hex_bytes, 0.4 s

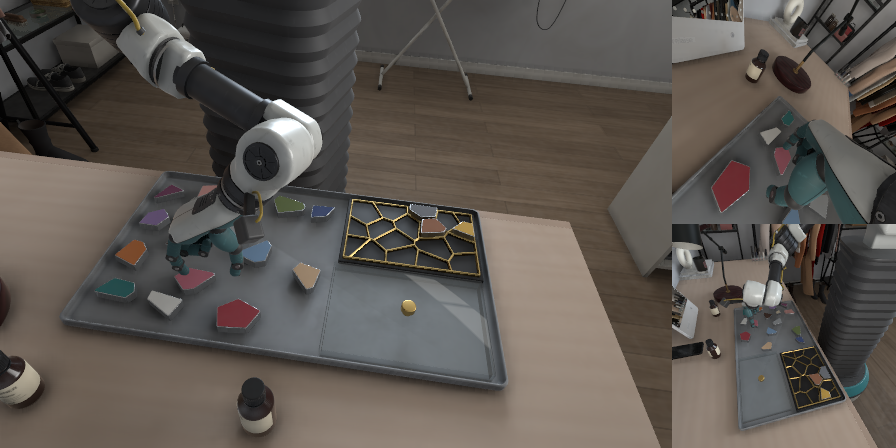R -161 474 382, 0 100 -1, -100 0 -1, 39, tips 14 10 124, 15 83 126, 7 44 74, -10 40 66, -22 39 59. Base. Camera 544, 4 70 72, 100 -5 0

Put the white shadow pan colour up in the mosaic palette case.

904A808F3801809AC798F800800800800800800800800800800800800800800800800800800
